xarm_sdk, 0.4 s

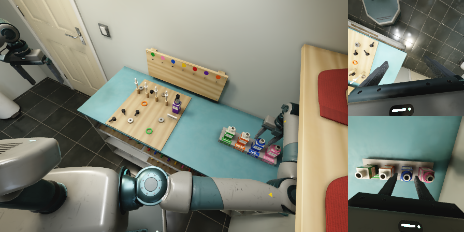R 291 -838 133, 0 0 -100, -61 -79 0, 60. L 640 288 307, 0 0 -100, 0 100 0, 128. Base. Camera -26 -279 894, 56 -9 -82, -11 -99 4
right.set_servo_cartesian([291.1, -838.0, 133.3, 179.9, 0.1, -37.9])
right.set_gripper_position(400)
left.set_servo_cartesian([640.1, 288.1, 307.1, 179.9, -0.1, -179.9])
left.set_gripper_position(850)
base.move(0.0, 0.0, 0.0)

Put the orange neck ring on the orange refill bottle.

right.set_servo_cartesian([341.5, -755.3, 186.0, 179.9, 0.0, -37.6])
left.set_servo_cartesian([640.2, 288.3, 306.9, 180.0, -0.1, -179.9])
base.move(0.0, -0.1, 0.0)
